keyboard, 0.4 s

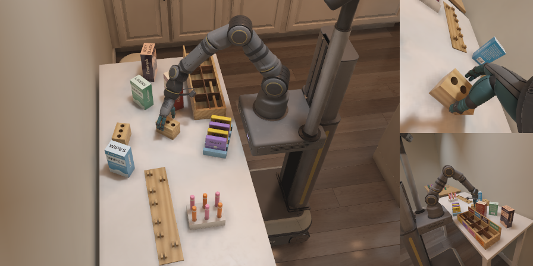R -128 1309 1174, -1 100 0, -55 0 -83, 70, tips 12 -2 104, 18 81 105, 3 81 105. Base. Camera 1373, 0 76 65, 100 -1 0

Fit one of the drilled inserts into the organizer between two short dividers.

> x11 thumb 0 5 0 index 0 -7 0 middle 0 -5 0
